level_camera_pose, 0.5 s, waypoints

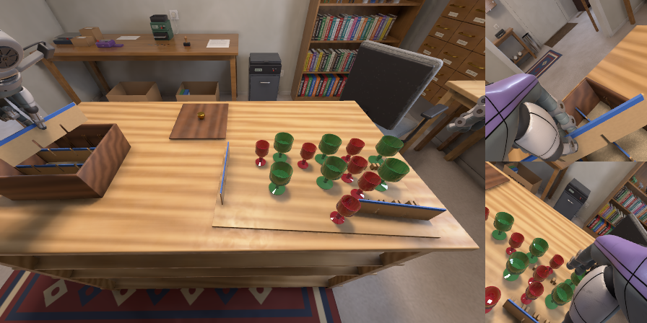R 340 167 169, 0 100 0, 0 0 100, 96, tips 15 -12 123, 21 106 124, 4 106 125, -13 107 122. L -516 265 368, -5 100 1, 96 5 -27, 0, tips 15 -39 124, 25 -52 126, 7 -53 126, -10 -38 61. Base. Head 0 48. Camera 457, 0 74 67, 100 0 0
R585542292500600500500500600096t500500500i500500500m500500500r500500500 L371566342495600501596505473000t500500500i500500500m500500500r500500500 B500500500 E500500

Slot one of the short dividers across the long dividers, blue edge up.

L364570344494600501597506478000t501490497i498505498m499505498
